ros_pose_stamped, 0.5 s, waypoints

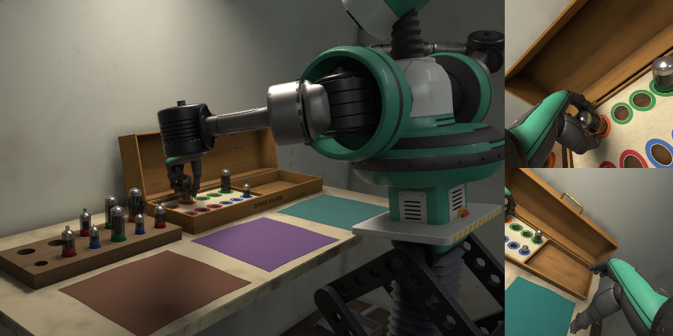R 459 -305 1039, 0 0 -100, 100 0 0, 96, tips 15 -12 123, 21 106 124, 4 106 125, -13 107 122, -28 104 102. L 630 84 857, 3 1 -100, -100 -6 -3, 43, tips 16 -17 124, 24 -74 125, 7 -75 125, -10 -43 56, -22 -41 51. Base. Camera -399 932 1209, 66 -72 -21, -73 -68 2
right_pose: {position: {x: 0.4592, y: -0.3050, z: 1.0392}, orientation: {x: -0.707, y: -0.707, z: 0.000, w: 0.000}}
right_gripper: {position: 0.0960}
right_thumb: {thumb_x: 0.0149, thumb_y: -0.0120, thumb_z: 0.1231}
right_index: {index_x: 0.0211, index_y: 0.1056, index_z: 0.1242}
right_middle: {middle_x: 0.0039, middle_y: 0.1063, middle_z: 0.1253}
right_ring: {ring_x: -0.0126, ring_y: 0.1067, ring_z: 0.1216}
right_little: {little_x: -0.0282, little_y: 0.1043, little_z: 0.1022}
left_pose: {position: {x: 0.6298, y: 0.0843, z: 0.8569}, orientation: {x: -0.726, y: 0.687, z: -0.007, w: 0.012}}
left_gripper: {position: 0.0429}
left_thumb: {thumb_x: 0.0160, thumb_y: -0.0168, thumb_z: 0.1242}
left_index: {index_x: 0.0244, index_y: -0.0743, index_z: 0.1253}
left_middle: {middle_x: 0.0067, middle_y: -0.0749, middle_z: 0.1251}
left_ring: {ring_x: -0.0100, ring_y: -0.0429, ring_z: 0.0557}
left_little: {little_x: -0.0217, little_y: -0.0414, little_z: 0.0508}
base: {forward: 0.0000, left: 0.0000, turn_left: 0.000}

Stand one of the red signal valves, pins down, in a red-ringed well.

right_pose: {position: {x: 0.4591, y: -0.3051, z: 1.0393}, orientation: {x: -0.707, y: -0.707, z: 0.000, w: 0.000}}
left_pose: {position: {x: 0.6299, y: 0.0839, z: 0.8572}, orientation: {x: -0.726, y: 0.687, z: -0.007, w: 0.012}}
left_gripper: {position: 0.0538}
left_thumb: {thumb_x: 0.0151, thumb_y: -0.0116, thumb_z: 0.1242}
left_index: {index_x: 0.0234, index_y: -0.0810, index_z: 0.1253}
left_middle: {middle_x: 0.0066, middle_y: -0.0812, middle_z: 0.1250}
left_ring: {ring_x: -0.0098, ring_y: -0.0404, ring_z: 0.0649}
left_little: {little_x: -0.0215, little_y: -0.0396, little_z: 0.0582}
base: {forward: 0.0001, left: -0.0001, turn_left: 0.000}
